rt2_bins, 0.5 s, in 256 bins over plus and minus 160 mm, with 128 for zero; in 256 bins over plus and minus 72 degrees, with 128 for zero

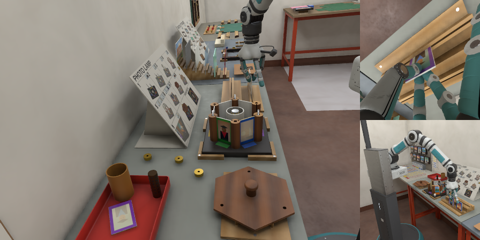R 191 -605 99, 0 0 -100, 94 -34 0, 2, tips 0 -9 148, 110 -36 132, 6 6 150, -6 6 150, -112 -36 130. Base. Camera 608 387 502, -8 -87 -48, -98 15 -12

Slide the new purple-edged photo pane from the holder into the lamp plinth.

0 148 181 168 128 128 128 255 128 134 125 121 130 134 125 124 124 131 123 124 137 131 135 128 128 128
